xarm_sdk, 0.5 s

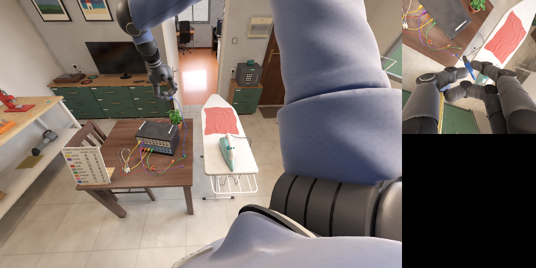R 787 -277 1361, 12 -26 -96, 4 -96 26, 0, tips 0 -13 166, 15 12 176, -15 -25 119. Base. Camera 127 -51 1736, 61 -39 -69, -54 -84 0
arm.set_servo_cartesian([787.2, -277.4, 1361.0, 164.7, -6.1, 3.8])
arm.set_gripper_position(0)
arm.move_thumb(0.0, -12.6, 166.2)
arm.move_index(15.2, 11.7, 175.6)
arm.move_middle(-15.2, -25.4, 119.0)
base.move(0.0, 0.0, 0.0)

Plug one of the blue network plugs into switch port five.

arm.set_servo_cartesian([787.1, -277.4, 1361.1, 164.7, -6.1, 3.8])
arm.move_thumb(0.0, -5.9, 162.7)
arm.move_index(15.2, -1.5, 169.8)
arm.move_middle(-15.2, -24.9, 118.8)
